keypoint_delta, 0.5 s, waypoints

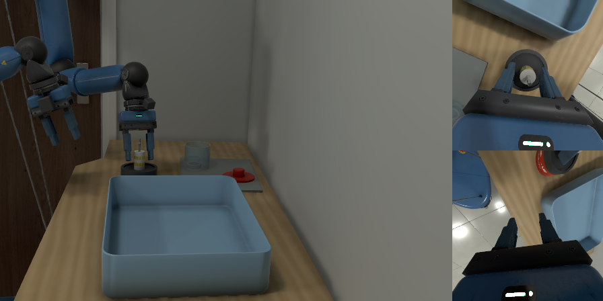R -386 378 1440, 34 94 1, 94 -34 -3, 46. L -214 449 1547, 11 94 -32, -94 0 -34, 50. Base. Camera 561, 1 26 96, 100 -5 0

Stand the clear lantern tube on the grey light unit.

R500500500 L499494537469500482539500521 B500500500
